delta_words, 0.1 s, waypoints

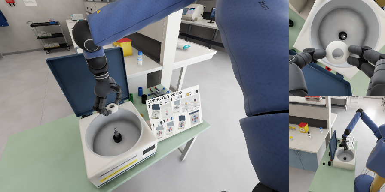R -171 440 424, 6 100 -4, -48 0 -88, 49, tips 0 -36 160, 15 35 162, -15 36 162. Base. Head -11 40. Camera 738, 0 65 76, 100 0 0

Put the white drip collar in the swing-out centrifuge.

R right 0 close 14t500503500i500498499m500497499 B505491504 E501500
